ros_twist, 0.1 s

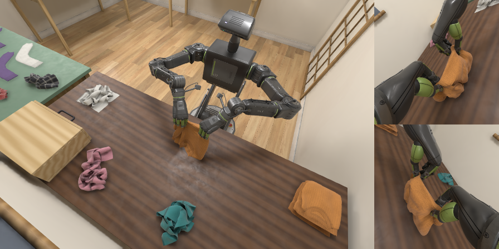R 565 -37 144, 9 7 -99, 78 61 11, 2, tips 16 36 125, 22 53 127, 5 53 127, -13 47 122, -27 49 109. L 565 81 146, 11 -9 -99, -77 62 -14, 1, tips 16 -36 126, 22 -54 127, 3 -52 127, -13 -47 121, -28 -49 109. Base. Camera 1017 191 886, -51 -23 -83, -48 88 5

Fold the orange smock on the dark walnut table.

right_twist: {linear: {x: 0.020, y: 0.001, z: 0.123}, angular: {x: 0.04, y: -0.06, z: 0.00}}
right_gripper: {position: 0.000}
right_thumb: {thumb_x: 0.000, thumb_y: 0.000, thumb_z: 0.000}
right_index: {index_x: 0.000, index_y: 0.000, index_z: 0.000}
right_middle: {middle_x: 0.000, middle_y: 0.000, middle_z: 0.000}
right_ring: {ring_x: 0.000, ring_y: 0.000, ring_z: 0.000}
right_little: {little_x: 0.000, little_y: 0.000, little_z: 0.000}
left_twist: {linear: {x: 0.020, y: -0.003, z: 0.116}, angular: {x: -0.03, y: -0.05, z: 0.00}}
left_gripper: {position: 0.000}
left_thumb: {thumb_x: 0.000, thumb_y: 0.000, thumb_z: 0.000}
left_index: {index_x: 0.000, index_y: 0.000, index_z: 0.000}
left_middle: {middle_x: 0.000, middle_y: 0.000, middle_z: 0.000}
left_ring: {ring_x: 0.000, ring_y: 0.000, ring_z: 0.000}
left_little: {little_x: 0.000, little_y: 0.000, little_z: 0.000}
cmd_vel: {linear: {x: 0.000, y: 0.000}, angular: {z: 0.00}}
